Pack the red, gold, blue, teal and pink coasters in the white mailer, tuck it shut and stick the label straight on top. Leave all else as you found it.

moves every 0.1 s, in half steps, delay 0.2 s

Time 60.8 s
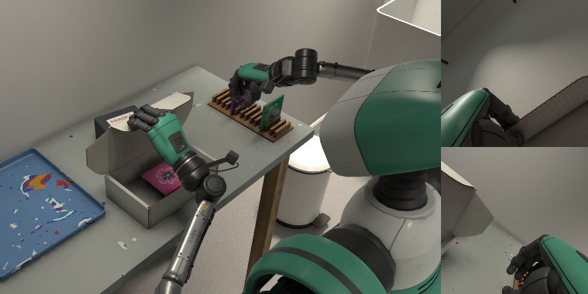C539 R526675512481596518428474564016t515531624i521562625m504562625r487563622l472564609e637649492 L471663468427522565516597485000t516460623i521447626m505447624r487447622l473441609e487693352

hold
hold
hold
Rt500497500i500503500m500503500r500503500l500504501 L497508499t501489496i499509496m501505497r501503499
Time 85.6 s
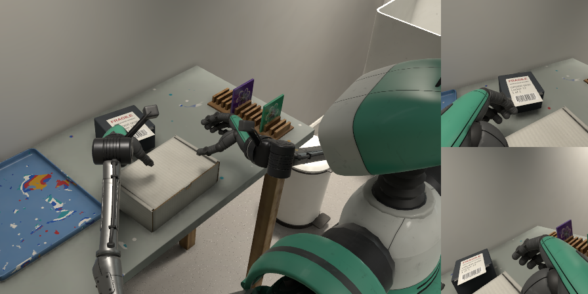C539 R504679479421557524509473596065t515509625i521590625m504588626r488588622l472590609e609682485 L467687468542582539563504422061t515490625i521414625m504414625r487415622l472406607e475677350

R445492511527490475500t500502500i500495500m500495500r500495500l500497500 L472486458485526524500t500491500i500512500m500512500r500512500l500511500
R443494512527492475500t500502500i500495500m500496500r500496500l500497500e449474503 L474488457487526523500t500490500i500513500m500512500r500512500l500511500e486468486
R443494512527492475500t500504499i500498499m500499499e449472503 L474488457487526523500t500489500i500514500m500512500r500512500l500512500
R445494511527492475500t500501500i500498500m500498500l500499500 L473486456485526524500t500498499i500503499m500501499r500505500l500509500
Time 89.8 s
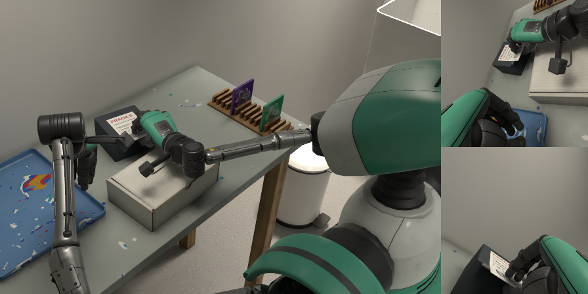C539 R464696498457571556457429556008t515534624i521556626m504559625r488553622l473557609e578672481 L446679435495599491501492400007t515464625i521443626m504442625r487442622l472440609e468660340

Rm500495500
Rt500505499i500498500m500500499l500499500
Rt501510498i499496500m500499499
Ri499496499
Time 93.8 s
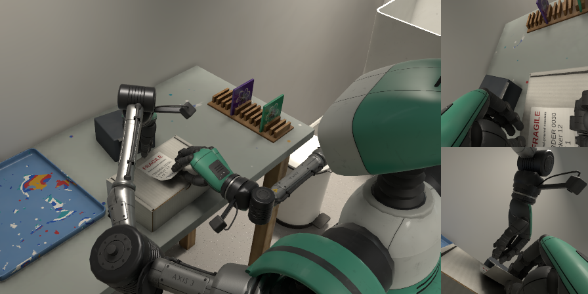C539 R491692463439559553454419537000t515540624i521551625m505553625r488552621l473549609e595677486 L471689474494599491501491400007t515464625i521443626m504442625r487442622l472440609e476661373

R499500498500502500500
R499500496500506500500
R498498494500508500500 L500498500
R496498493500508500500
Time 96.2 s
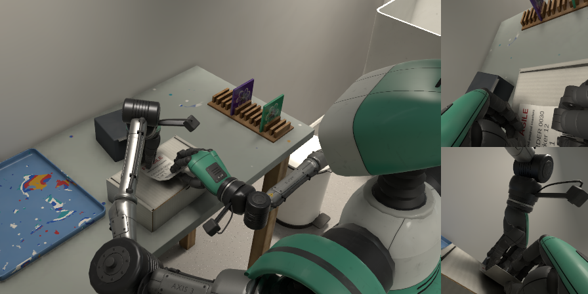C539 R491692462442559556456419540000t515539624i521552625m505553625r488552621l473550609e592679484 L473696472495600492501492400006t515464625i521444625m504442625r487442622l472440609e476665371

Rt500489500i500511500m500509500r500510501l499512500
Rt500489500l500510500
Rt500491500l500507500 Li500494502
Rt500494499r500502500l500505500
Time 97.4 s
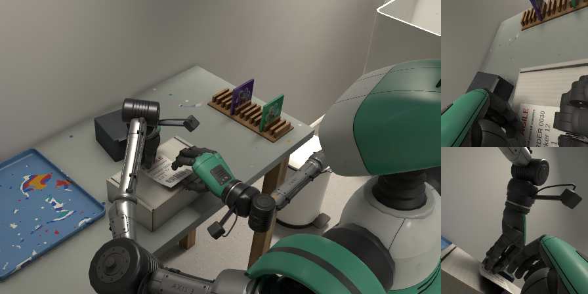C539 R494691459441559556456419539026t515524624i521564625m505564625r488565621l473567609e592678484 L473696472495600492501492400006t515464625i521443625m504442625r487442622l472440609e476665370

R547528480498492501500e538506506
R532548493498494501500e532510500
R515558504e522512497 Li501491502
R503556512e514512496
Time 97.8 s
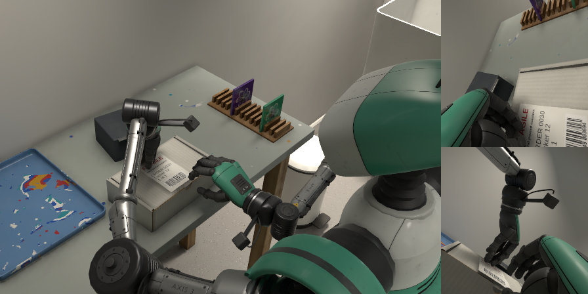C539 R504694453438559553455419538021t515529624i521564625m505564625r488565621l473567609e599679485 L474696472495600492501492400007t515464625i521443625m504442625r487442622l472440609e476665370

R493540512
R489524512
R491510508
hold
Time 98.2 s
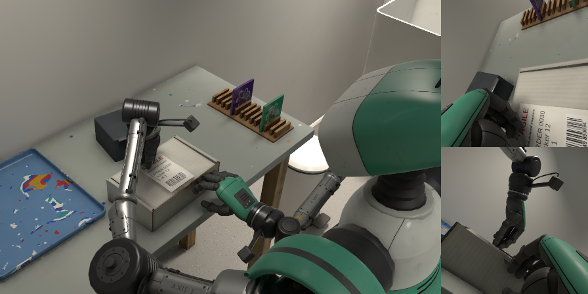C539 R505705455437559551455419537021t515529624i521564625m505564625r488565621l473567609e602682484 L473696472495600492501492400007t515464625i521443625m504442625r487442622l472440609e476665370

R498500501
Li500491503
hold
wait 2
R497502502
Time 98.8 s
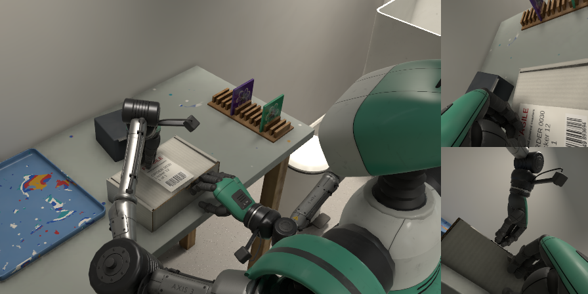C539 R504706456438559551455419537021t515529624i521564625m505564625r488565621l473567609e602682484 L473696472495600492501492400007t515464625i521443625m504442625r487442622l472440609e476665370

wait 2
Li501490502
hold
L503510498
L510508493
L517510486
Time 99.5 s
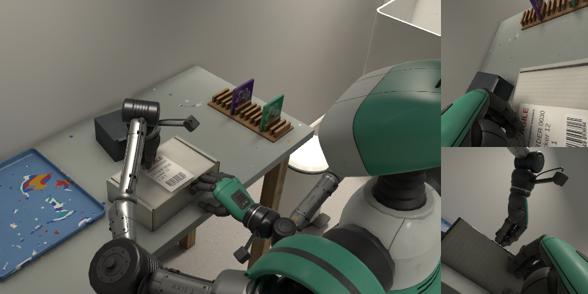C539 R504706456438559551455419537021t515529624i521564625m505564625r488565621l473567609e602682484 L473696472495600492501492400007t515464625i521443625m504442625r487442622l472440609e476665370

L525512481
L531512474i501495502
L534514472i501498501
L533516470i501500501
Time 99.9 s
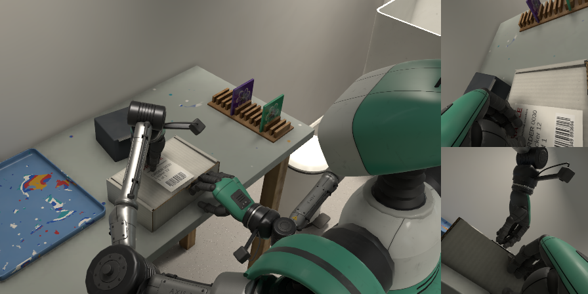C539 R504706456438559551455419537021t515529624i521564625m505564625r488565621l473567609e602682484 L477695469495600492501493400010t515464625i521436627m504442625r487442622l472440609e475666368

L534516472i501503500
Rm499501501 L533518470i501505499
Rm499502501 L535520469i500506499
L535518469i500507498
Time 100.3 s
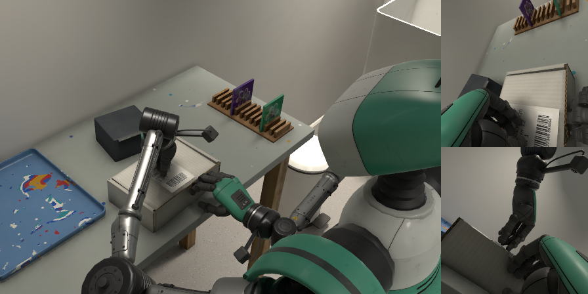C539 R504706456438559551455419537020t515529624i521564625m505564625r488565621l473567609e602682484 L484695464495600493502494400011t515464625i521434628m504442625r487442622l472440609e474668363

L533516470i500506498
L530514473i500505498e496502483
L523512477
L516510484
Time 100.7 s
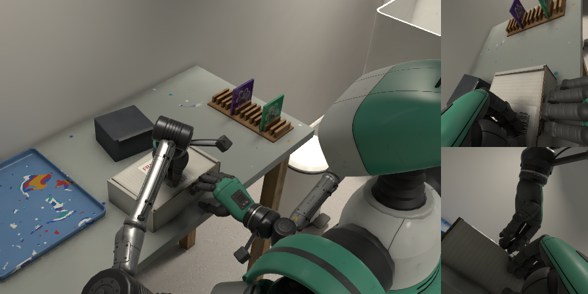C539 R504706456438559551455419537021t515529624i521564625m504564625r488565621l473567609e602682484 L490696458495600493501493400006t515464625i521444625m504442625r487442622l472440609e474671359

Li500499501
Rm500503500 Li500498501
hold
Rm500503501 Lt502502501i501497501
R512496504t500494500i500507500m500511501r500506500l500507500 L503496498t503508500i501490501m500493500r500495500l500494500
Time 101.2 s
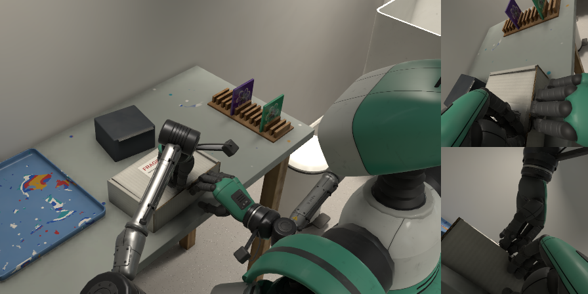C539 R504706456438559551455419537020t515529624i521564625m504564625r488565621l473567609e602682484 L493696456495600492501492400003t513462624i521446625m504443625r487442622l472440609e473670358

R536492510t500490500i500511500m501516501r500510500l500511500 L503474498t503516500i501482501m500488500r500491500l500489500
R554486531500494500500m501516500r500509500 L494450492501496502500t503524500i501478500m500483500r500490499l500488500
R562478560500484500500m500504500e605430538 L477434480504490502500t500514500i500487500r500487500l500489500
R557474582500476500500m500497500e630404533 L457438464507484503500t499505500i499496500m500494500l500492500
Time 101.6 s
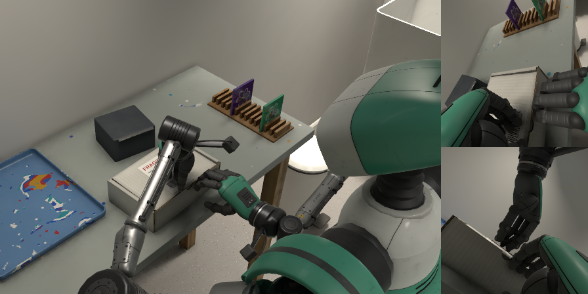C539 R508705457437559551454419537038t515522624i521572625m504576626r488573621l473575610e605681485 L493693456495600491501491400025t516473624i522432626m504434625r487435622l472432610e473670358

R553472590500474500500e638400511 L442456452508478502500
R552472588500474500500m500497500e635406489 L433470444511474502500
R552472588500474500500 L429478441511472502500
R547476581500476500500 L429478441509472503500
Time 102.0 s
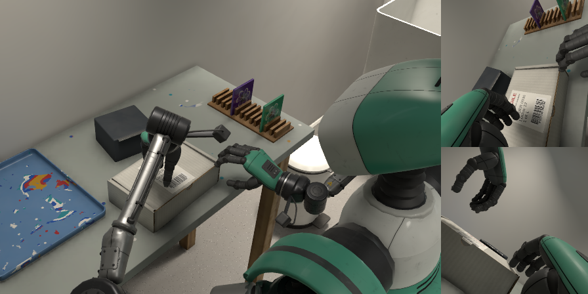C539 R520699474430559540449419529042t515519624i521575625m504576625r488576621l473578609e631664491 L483682448494600496515497401043t515482624i521424625m504425625r487425622l472422610e470665351

R540480570500480500500 L430478443509472503500
R528488549500486500500 L437480449509474503500
L447484456507480503500
L466490470504486502500
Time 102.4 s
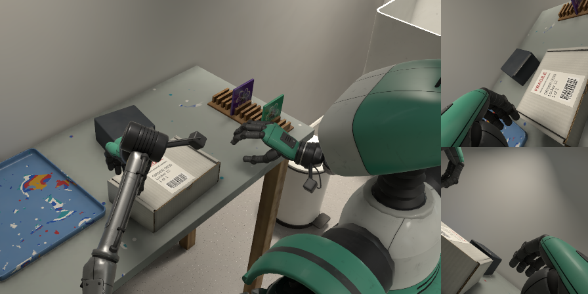C539 R529695490424559528445419520042t515519624i521575625m504575625r488576621l473578609e652649484 L468677436492600503535506406043t515482624i521425625m504425625r487425622l472422610e469664336

R500500500 L485494488
hold
L500500500500500500500
hold
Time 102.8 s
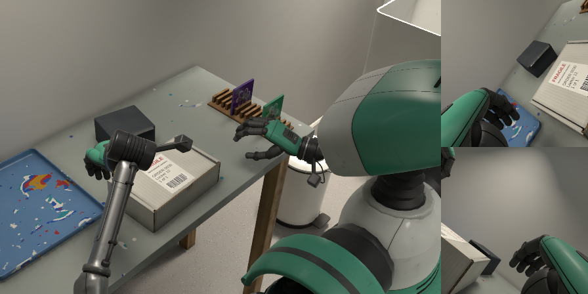C539 R530694491424559527445419519042t515519624i521575625m504575625r488576621l473578609e655648483 L462675431491599505543509410043t515482624i521425625m504425625r487425622l472422610e469663328

hold
L500500500
hold
R501500497
hold
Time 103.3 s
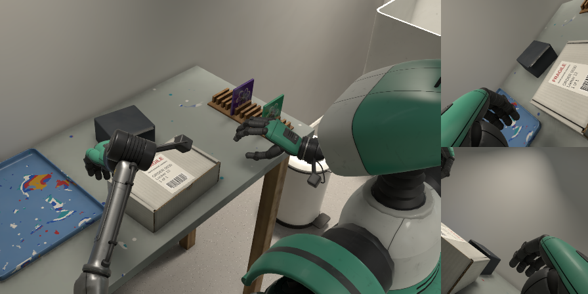C539 R530694491424559527445419519042t515519624i521575625m504575625r488576621l473578609e655648483 L462675431491599506543509410043t515482624i521425625m504425625r487425622l472422610e469663328

hold
R500498500
hold
hold
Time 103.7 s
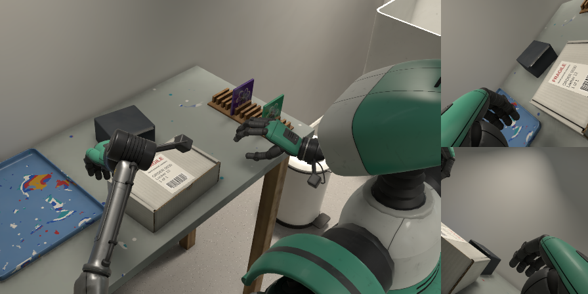C539 R530694491424559527445419519042t515519624i521575625m504575625r488576621l473578609e655648483 L462675431491599505543509410043t515482624i521425625m504425625r487425622l472422610e469663328

hold
hold
hold
hold
